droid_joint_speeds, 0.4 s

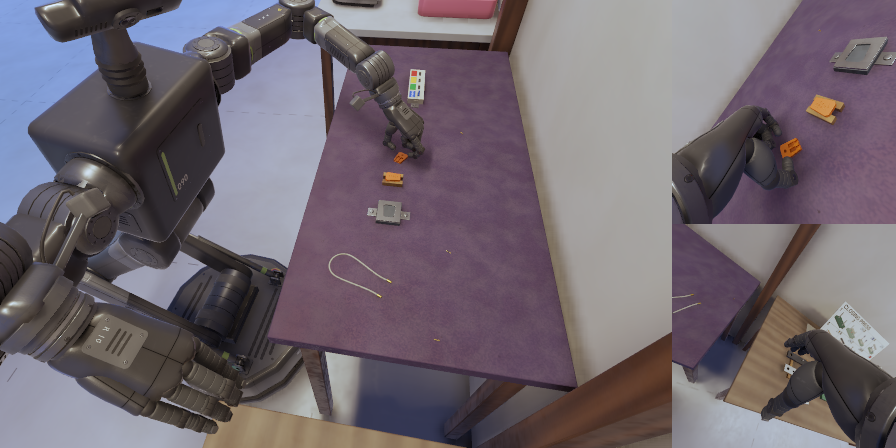R joints 6 85 52 129 -85 102 -144, 332 -378 1055, 0 0 -100, 100 0 0, 96, tips 15 -12 123, 21 106 124, 4 106 125, -13 107 122, -28 104 102. L joints 90 77 -90 114 72 -48 21, 486 318 816, 0 0 -100, -93 37 0, 22, tips 17 -21 107, 17 -73 107, 6 -43 74, -10 -40 66, -21 -39 60. Torso joints 191. Base. Camera 540 -454 1480, -19 59 -78, 96 26 -3

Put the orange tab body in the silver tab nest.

[0.00, 0.00, 0.00, 0.00, 0.00, 0.00, 0.00, 0.00, 0.000, 0.000, 0.000, 0.000, 0.000, 0.000, 0.000, 0.000, 0.000, 0.000, 0.000, 0.000, 0.000, 0.000, 0.000, 0.00, -0.01, -0.08, -0.03, -0.02, 0.08, -0.03, 0.77, 0.000, 0.000, 0.000, 0.000, 0.000, 0.000, 0.000, 0.000, 0.000, 0.000, 0.000, 0.000, 0.000, 0.000, 0.000, 0.000, 0.000, 0.000, 0.000]
